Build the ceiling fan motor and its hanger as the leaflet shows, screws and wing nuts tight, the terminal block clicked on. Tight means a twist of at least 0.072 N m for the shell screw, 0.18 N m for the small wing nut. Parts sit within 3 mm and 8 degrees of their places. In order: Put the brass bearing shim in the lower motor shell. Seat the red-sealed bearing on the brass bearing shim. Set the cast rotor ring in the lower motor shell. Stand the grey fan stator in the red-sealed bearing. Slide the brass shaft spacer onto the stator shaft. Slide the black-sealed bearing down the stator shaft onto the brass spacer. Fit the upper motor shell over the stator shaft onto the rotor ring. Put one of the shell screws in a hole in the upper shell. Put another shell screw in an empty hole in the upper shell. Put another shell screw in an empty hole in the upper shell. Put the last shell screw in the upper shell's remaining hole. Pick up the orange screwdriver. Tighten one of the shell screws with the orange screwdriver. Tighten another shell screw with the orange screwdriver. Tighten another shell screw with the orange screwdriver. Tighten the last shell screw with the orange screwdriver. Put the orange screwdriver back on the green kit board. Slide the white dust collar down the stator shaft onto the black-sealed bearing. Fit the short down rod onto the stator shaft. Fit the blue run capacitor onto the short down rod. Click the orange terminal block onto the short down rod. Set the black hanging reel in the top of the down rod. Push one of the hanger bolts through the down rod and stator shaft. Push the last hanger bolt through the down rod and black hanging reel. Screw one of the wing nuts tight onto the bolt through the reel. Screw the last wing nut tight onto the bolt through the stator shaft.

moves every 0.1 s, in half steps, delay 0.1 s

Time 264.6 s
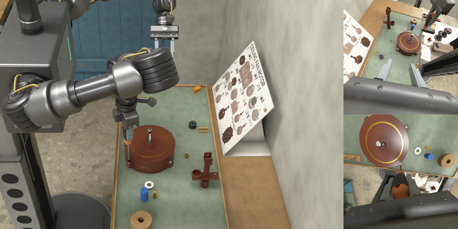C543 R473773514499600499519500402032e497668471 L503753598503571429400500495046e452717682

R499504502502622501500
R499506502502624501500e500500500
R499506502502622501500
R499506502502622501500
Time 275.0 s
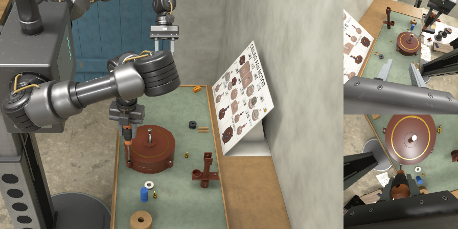C543 R473773514500600498594500466032e498670471 L503753598503571429400500495046e452717682

R500502500502604501500
R499502502502602501500
R499502502500602500500e500496500
R499502502500602500500
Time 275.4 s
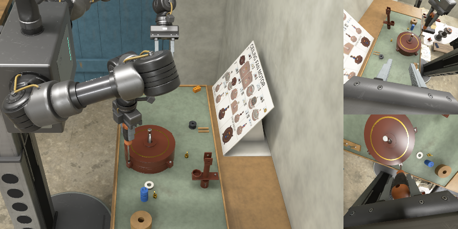C543 R473773514499600499545499411032e498669471 L503753598503571430400500495046e452717682

R499502502502602501500
R500502500502602501500e497496495
R500502500502602501500
R499502502502604501500
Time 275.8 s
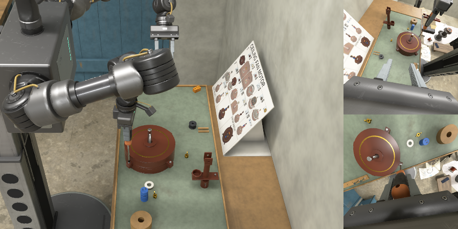C543 R473774514499600500472500404032e497668471 L503753598503571430400500495046e452717682

R499502502502602501500
R499502502502602501500e497494501
R499502502502602501500
R499500502502602501500
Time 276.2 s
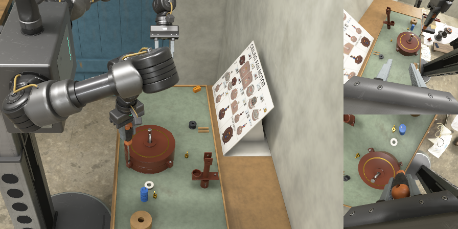C543 R473774514500600500414500450032e497667471 L503753598503571430400500495046e452717682

R499500502502592501500
R499502502502578501500
R500500500500480500500
hold
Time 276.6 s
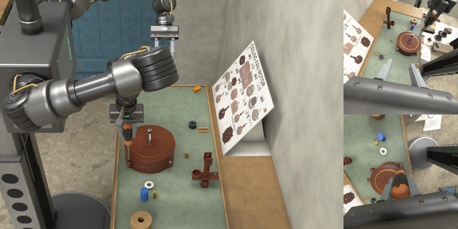C543 R473774514500600500401500483032e497667471 L503753598503571430400500495046e452717682

hold
hold
hold
R500502500502510501500e497496501
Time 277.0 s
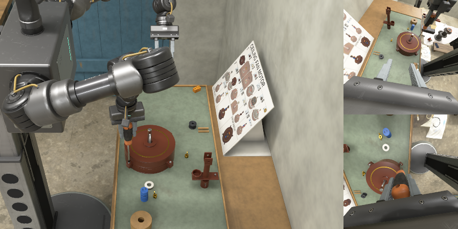C543 R473774514500600500404500474032e497668471 L503753598503571430400500495046e452717682

R499504502503524499500
R497504501503530499500
R499504502502530501500
R501504503502530501500
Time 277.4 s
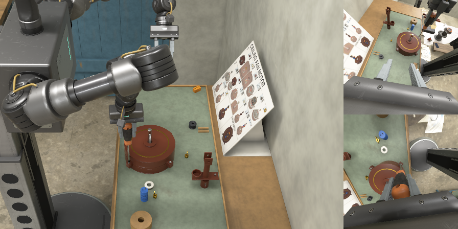C543 R473774514500600501400500492032e497667472 L503753598503571429400500495046e452717682

R499504502502528501500
R499504502502520501500
hold
hold
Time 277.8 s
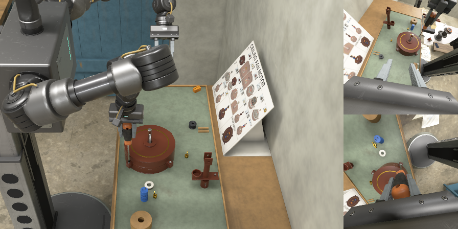C543 R473774514500600500400500505032e497666472 L503753598503571430400500495046e452717682

R500502500502492501500 L501500484
R500498500500484500500 L502500461
R500494500 L504500428
R500486500 L505500401
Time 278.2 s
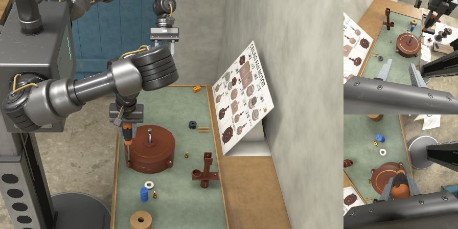C543 R473773514500600500400500498032e497666472 L503753590503571429400500495046e457719678

R499474497 L504498384
R498466499502498501500 L504498375
R498464508504498499500 L505498380
R498466518508500501500 L504498390
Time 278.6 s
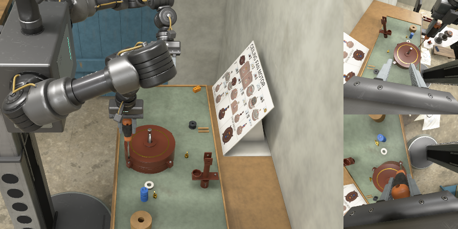C543 R472767515500600502400500497032e494661469 L504753564503571430400500495046e473723663

R501468530515500500500 L503498419
R505472542521500500500 L501500450
R522474555529498501500e501510456 L501500477
R543476569537498502500e509530440 L500500494
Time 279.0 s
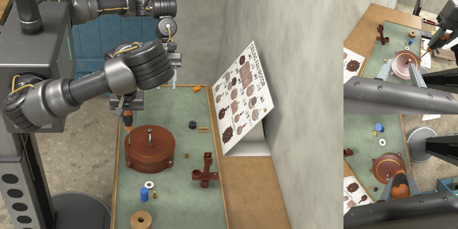C543 R474761523500599517400500497032e493660463 L505752552503571430400500495046e481724653

R572482571547498503500e512556416
R595486564551498504500e515582402
R609490546552500502500e510596396
R609490527551500500500e502596404
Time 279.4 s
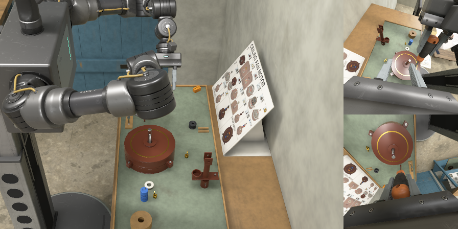C543 R493757537497587549400499495032e496675444 L505752552503571430400500495046e481724653

R581492509538500500500e495572425
R554494501525500500500e493550449
R525496502513500500500e496526473
Re499508491
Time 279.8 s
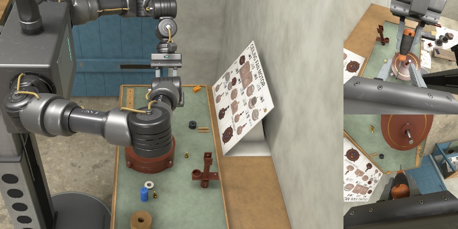C543 R506756538497575566400500495032e495686433 L505752551503571430400500495046e481724653

R500500500
hold
hold
hold
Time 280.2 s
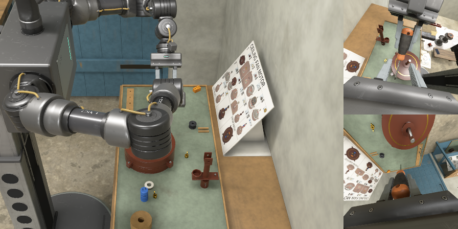C543 R506756538497575566400500495032e495686433 L505752552503571429400500495046e481724653

hold
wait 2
L499502496
L501508490
L502516482498500499500
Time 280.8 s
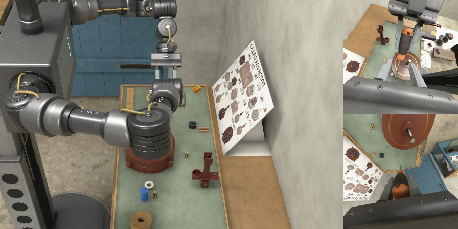C543 R506756538497575566400500495032e495686433 L505753551503571429400500495046e481725652

L502524475
L501528471498500499500
L502530467
L501528471
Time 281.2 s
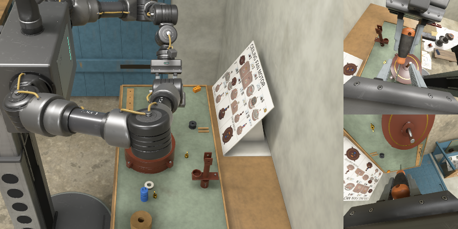C543 R506756538497575566400500495032e495686433 L505758546503570429400500495046e483729648

L500524475
L499516485
L499508491
hold
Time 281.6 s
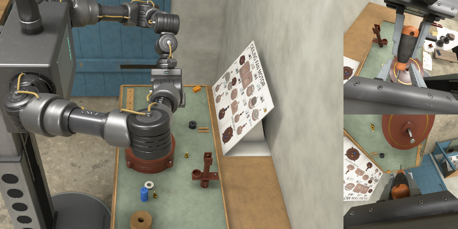C543 R506756537497575566400500495032e495686433 L505763541503570429400500495046e484732645

hold
hold
L500500500500500500460
L500500500500500500460
L500500500500500500460
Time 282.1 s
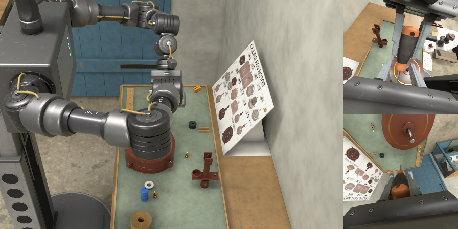C543 R506756538497575566400500495032e495686433 L506763541504570429400500495032e484732645

L500498500500500500468
hold
hold
L500500500
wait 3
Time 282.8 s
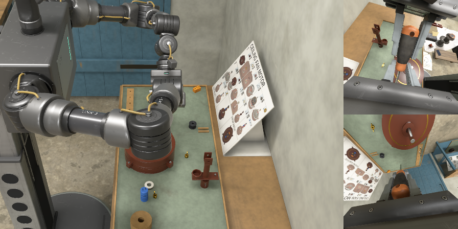C543 R506756538497575566400500495032e495686433 L506763541503570429400500495026e484732645

hold
R497500501500500500520
hold
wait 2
R501494496
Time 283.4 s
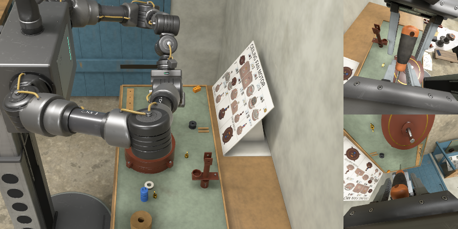C543 R505756538497575566400500495052e495686433 L506763541504570429400500495026e484732645

R501488490
R500476479
R500460466
R502450454499500497500
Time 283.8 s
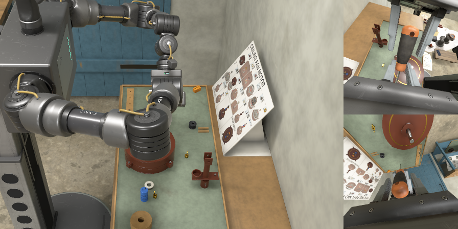C543 R506753535497575566400500495052e492683429 L506763541503570429400500495026e484732645

R501448444495496496500e464456455
R498464428487490494500e462452462
R498486409474484489500e464450469
R494518395465478485500e469456479 L502502501501504496500
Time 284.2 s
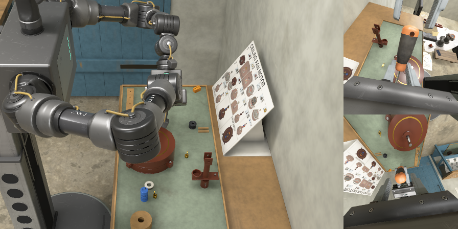C543 R506744521498579561401504491052e484674420 L506763541503570429400500495026e484732645

R489550389457474484500 L509506499503512490500
R488576387452470485500 L518514497508522482500
R489588389452468487500 L528522497514534469500
R488590393455468490500e514500521 L535530495519544460500e525470468
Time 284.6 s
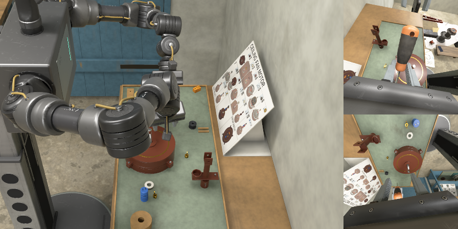C543 R503755498498594534405509469052e482670420 L508765541502573431401510508026e486730642

R489586398457470490500 L540534494520550456500
R488570412463474492500 L539534496520556456500
R491548438472480495500 L537536497522558459500
R495528465482488498500 L537534495521558461500
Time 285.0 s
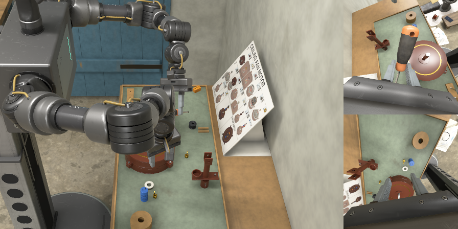C543 R501771478500600506414503449052e486672423 L516772539501581442419535547026e491724633

L539536496521558462500
L537536497520560464500
L535538497519562466500
L535538497521564469500
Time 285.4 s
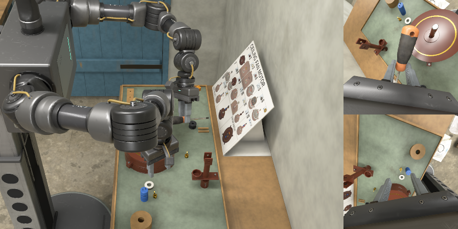C543 R501773475500600500416500446052e487672425 L524780538501589454459543581026e496719622

L533540496520564471500
L533540496519564473500
L530540497519566475500
L530542499520568477500
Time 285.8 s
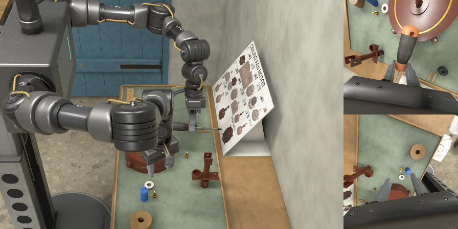C543 R501773475500600500416500446052e487672425 L532789537501594466510533594026e499714609

L525544500519568481500
L523544499518568483500
L521546499519568485500
L519548500519570487500
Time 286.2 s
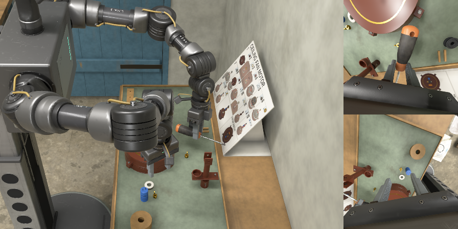C543 R501773475500600500416500446052e487672425 L537799537500598480558517580026e499713593

L516548501518570489500
L512548502518568491500
L508548502517566493500
L506542502514552496500
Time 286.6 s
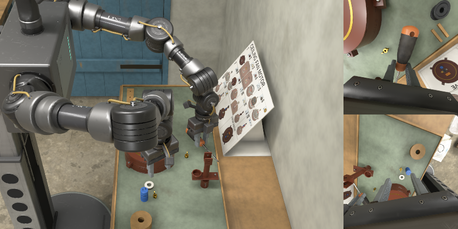C543 R501773475500600500416500446052e487672425 L540810538500600493591503542026e496716576

L504534501509536499500
L502524501504520499500
L497520501503508499500
L499514502
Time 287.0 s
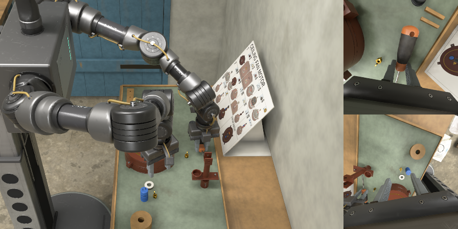C543 R501773475500600500416500446052e487672425 L541816538500600499598500519026e493721569

L500510500
hold
hold
hold
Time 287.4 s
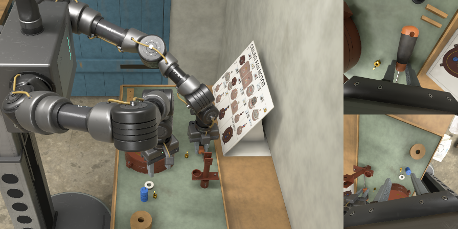C543 R501773475500600500416500446052e487672425 L541818538500600499598500519026e492722568

hold
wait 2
R500500500500500500494 L500500500500500500520
hold
hold
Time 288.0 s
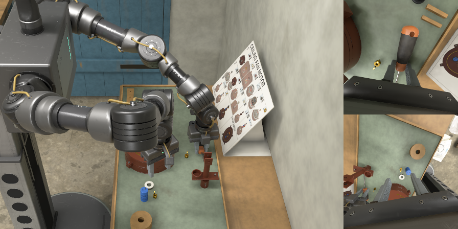C543 R501773475500600500416500446046e487672425 L541818538500600499598500519036e492722568

hold
R496506505500502500500 L499494502
R493518515500504500500 L500486500
R485538533500510500500 L499472502500496500500
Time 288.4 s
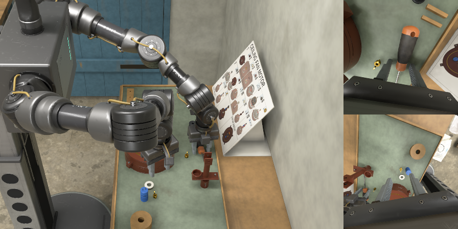C543 R500774476500600501415500447046e488673426 L541817538500600499598500519046e493721569

R477562551500516500500e541540555 L499458504500490500500
R471580564500520500500 L500446515498476499500
R470590568500524500500 L499440529494456498500
R473592558500522500500 L498442546492440498500
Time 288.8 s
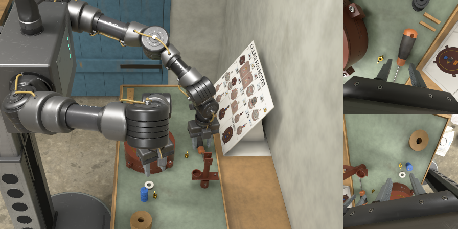C543 R496789487500600500409500458046e497686440 L541808540501600499595499532046e497712579

R480590544500518500500 L494448559490430497500
R488572525501514498500e514584521 L493458567490426499500e511480617
R493548510 L493466573489424501500e501488614
R497524501 L492472577489424503500e493498611
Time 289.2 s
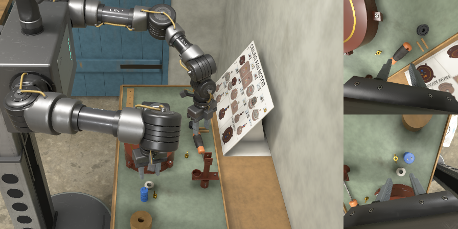C543 R492806495500600500405500469046e501702446 L540798552505600493567501575046e500708604

R500508500500500500500 L491476579487426502500e490502608
L493480582486426504500
L491486581486426506500
L493488582486426506500
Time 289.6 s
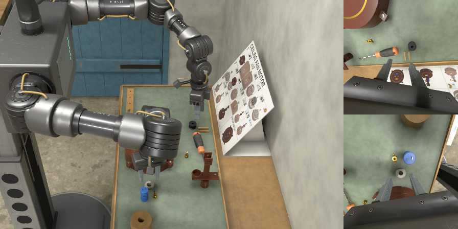C543 R492808495500600500405500470046e501703446 L539793569509599488518511598046e496709626

L493488580484426505500
L493490580483426507500
L493494582482428509500
L494494582482428511500
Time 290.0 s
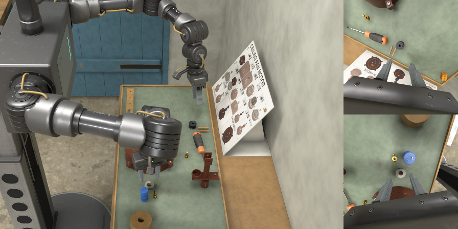C543 R492808495500600500405500470046e501703446 L537791586513597482464522591046e488712646

L494496582482428511500
L493498580482430511500
R498500499 L493502580481430513500
L495502580479428512500
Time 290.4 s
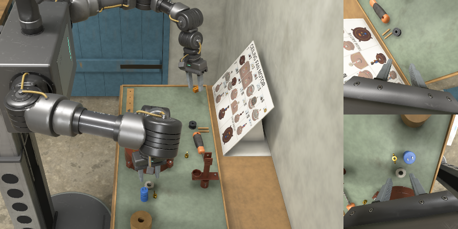C543 R492808495500600500405500470046e501703446 L536790604517596476422527556046e477716660

L497506581479428514500
L497510581478430516500e449510547
L497512581476430515500e455508542
L500520578476430515500
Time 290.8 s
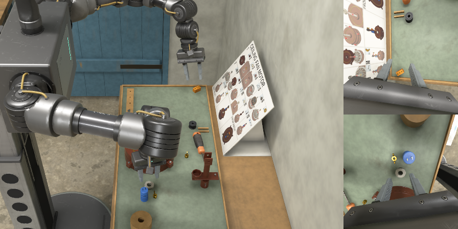C543 R492808495500600500405500470046e501703446 L535792621520593471403522504046e467718670

L502530572476430517500
L505540556477436518500
L511552537480444517500
L512550516486460512500
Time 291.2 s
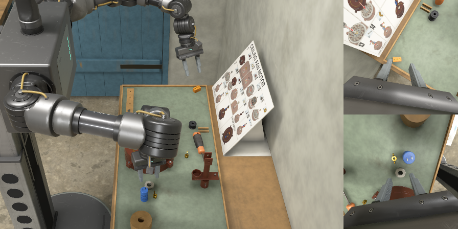C543 R492808495500600500405500470046e501703446 L536799635524591466411506454046e462724673

L510538501492478506500
L506522494
L504508495
L498502499500500500500
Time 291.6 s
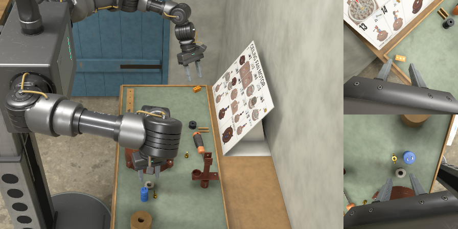C543 R492808495500600500405500470046e501703446 L538806635525590464419499442046e463728672

hold
hold
hold
R500504500500512500500
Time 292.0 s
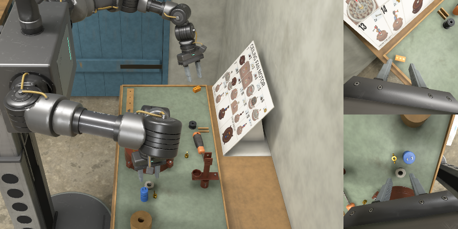C543 R492808495500600500405500470046e501703446 L538806636525590464419499442046e462728672

R501510498500524500500
R503524499500532500500
R502536501500534500500
R500542500500524500500
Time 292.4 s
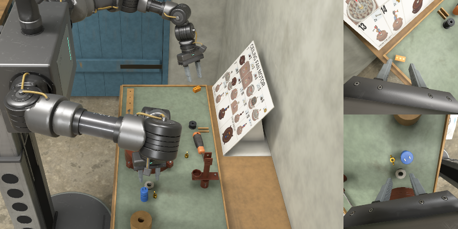C543 R492811495500600500401500487046e501708446 L538806636525590464419499442046e462728672

R498540499500512500500
R498528499
R498516499
hold
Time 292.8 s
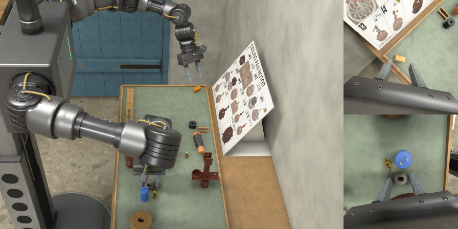C543 R492819495500600500400500496046e501713447 L538806636525590464419499442046e462728672

hold
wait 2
R500500500500500500497
hold
hold
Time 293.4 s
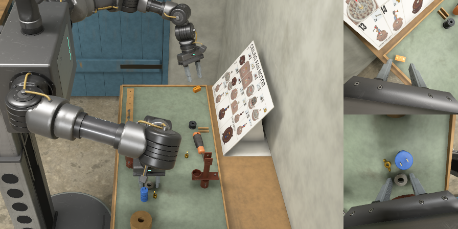C543 R492819495500600500400500495043e501713447 L538806636525590464419499442046e462728672

R500500500500500500497
hold
R500500500500500500497
hold
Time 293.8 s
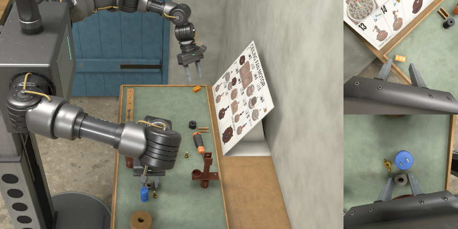C543 R492819495500600500400500495037e501713447 L538806636525590464419499442046e462728672

R500500500500500500497
hold
R500498500500500500497
hold
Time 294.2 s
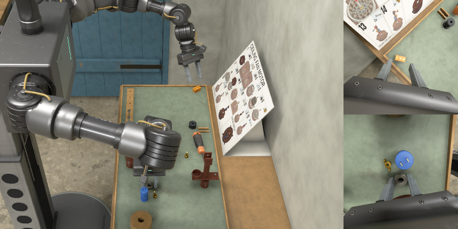C543 R492819495500600500400500495033e501713447 L538806636525590464419499442046e462728672

hold
R498500499500500500497
R500496500
R500486500
R499468502
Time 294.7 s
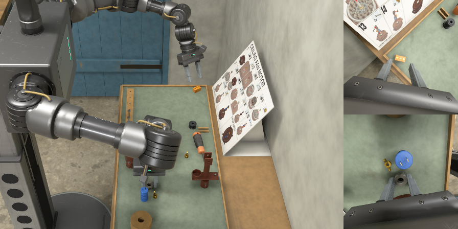C543 R492818495500600500400500496033e501712446 L538806636525590464419499442046e462728672

R499448508
R500424521e505436516 Le500500500
R499406535e507418532
R498396552e505414542
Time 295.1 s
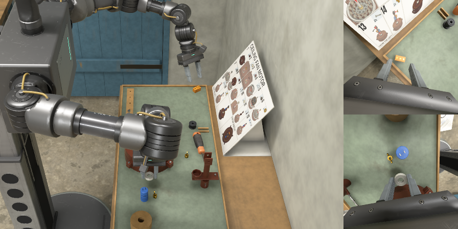C543 R492803499500600500400500496033e502700449 L538806635525590464419499442046e462728672

R496394564e501414555
R498396573e497414562
R498402579e492418565
R497412587
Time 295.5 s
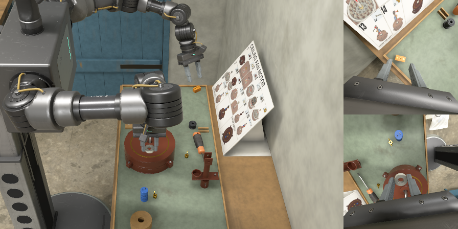C543 R492781514500600500400500496033e501682462 L538806636525590464419499442046e462728672

R496428591
R496460583
R497492566
R500510540
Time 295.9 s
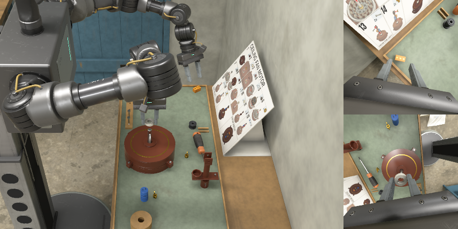C543 R491771532500600499400500496033e500676477 L538806636525590464419499442046e462728672

R501516517
hold
R500504500
hold
